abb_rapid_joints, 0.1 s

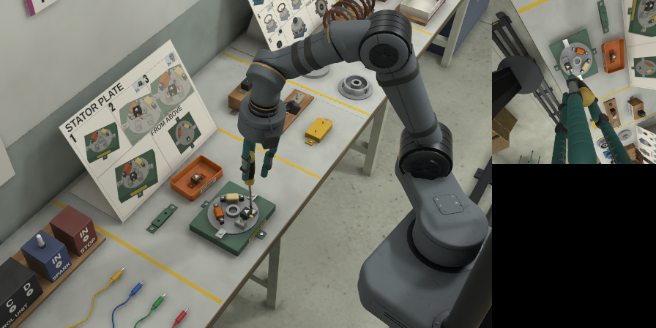R joints 36 -66 19 106 -15 58 -105, 504 89 207, 8 5 -100, 87 48 9, 38. Torso joints 770. Base. Camera -126 826 1274, 45 -51 -73, -74 -67 1
MoveAbsJ [36.3,-66.1,19.5,105.8,-15.3,57.8,-104.6], vmax, fine, tool0;
g_MoveTo 37.8;
Set_torso [769.9];
Set_base [0.0,0.0,0.0];

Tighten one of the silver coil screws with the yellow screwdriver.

MoveAbsJ [35.5,-66.1,19.7,107.0,-16.2,56.2,-92.5], vmax, fine, tool0;
g_MoveTo 22.2;
